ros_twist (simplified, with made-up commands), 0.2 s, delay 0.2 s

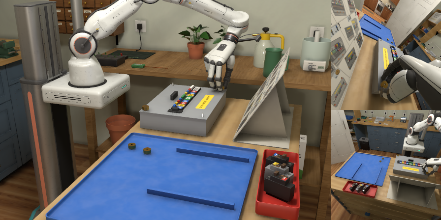R 631 166 94, 0 0 -100, -42 -91 0, 26, tips 21 42 177, 33 89 178, 8 88 177, -14 60 80, -31 59 73. Base. Camera 950 -1406 599, -32 87 -36, 94 34 -2

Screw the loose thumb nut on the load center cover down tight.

twist: {linear: {x: -0.003, y: 0.000, z: 0.000}, angular: {x: -0.02, y: 0.00, z: 1.86}}
gripper: {position: 0.030}
thumb: {thumb_x: 0.006, thumb_y: 0.006, thumb_z: 0.001}
index: {index_x: 0.000, index_y: 0.000, index_z: 0.000}
middle: {middle_x: 0.005, middle_y: 0.006, middle_z: 0.000}
ring: {ring_x: 0.000, ring_y: -0.001, ring_z: -0.005}
little: {little_x: -0.001, little_y: -0.002, little_z: 0.027}
cmd_vel: {linear: {x: 0.000, y: 0.000}, angular: {z: 0.00}}
